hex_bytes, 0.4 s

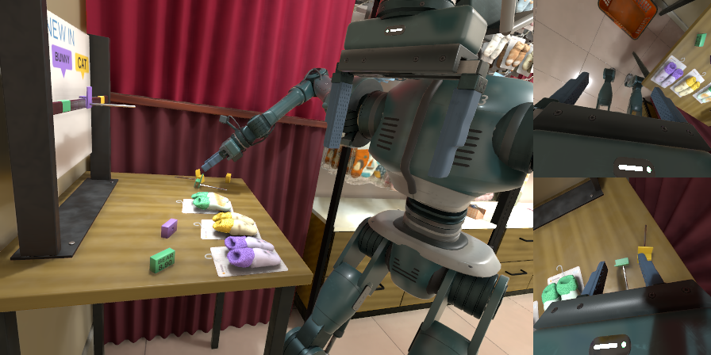R -163 224 881, -71 70 -3, -6 -1 100, 54. L 122 30 284, 0 100 0, -62 0 79, 110. Base. Camera 304, 4 26 96, 99 -14 0

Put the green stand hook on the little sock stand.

70D7C09AB8107F580BD08800800800800800800000800800800
